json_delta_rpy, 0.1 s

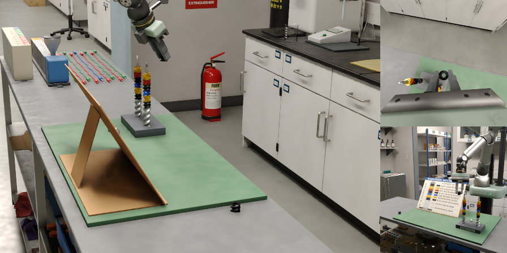R 700 78 265, 51 17 -85, 32 -95 0, 22. Base. Camera 97 -1693 661, 35 88 -32, 93 -36 1

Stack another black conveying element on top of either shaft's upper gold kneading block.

{"arm": {"position": {"x": -13.3, "y": 22.9, "z": 2.6}, "grip": 0.00}}
